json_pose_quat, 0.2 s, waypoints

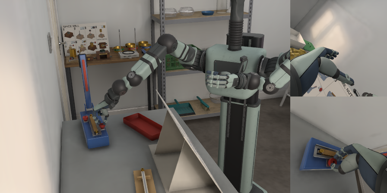R 594 -418 91, 0 -1 -100, 23 -97 1, 15, tips 13 23 103, 19 49 104, 5 51 103, -9 34 53. L 486 51 355, 37 -91 17, -92 -39 -10, 81, tips 13 10 103, 18 -89 104, 3 -89 105, -11 -90 102. Base. Camera 1606 508 755, -77 -52 -37, -54 84 -4
{"right": {"position": [0.594, -0.418, 0.091], "rotation": [0.007, 0.993, 0.116, 0.001], "gripper": 0.015, "thumb": [0.013, 0.023, 0.103], "index": [0.019, 0.049, 0.104], "middle": [0.005, 0.051, 0.103], "ring": [-0.009, 0.034, 0.053]}, "left": {"position": [0.486, 0.051, 0.355], "rotation": [0.395, 0.514, -0.386, 0.657], "gripper": 0.081, "thumb": [0.013, 0.010, 0.103], "index": [0.018, -0.089, 0.104], "middle": [0.003, -0.089, 0.105], "ring": [-0.011, -0.090, 0.102]}, "base": [0.000, 0.000, 0.000]}

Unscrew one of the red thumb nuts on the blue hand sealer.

{"right": {"position": [0.593, -0.418, 0.088], "rotation": [0.005, 0.937, 0.350, 0.002], "gripper": 0.000, "thumb": [0.014, 0.039, 0.098], "index": [0.018, 0.043, 0.102], "middle": [0.004, 0.046, 0.102], "ring": [-0.009, 0.034, 0.052]}, "left": {"position": [0.485, 0.050, 0.356], "rotation": [0.394, 0.514, -0.386, 0.656]}, "base": [0.000, 0.000, -0.001]}
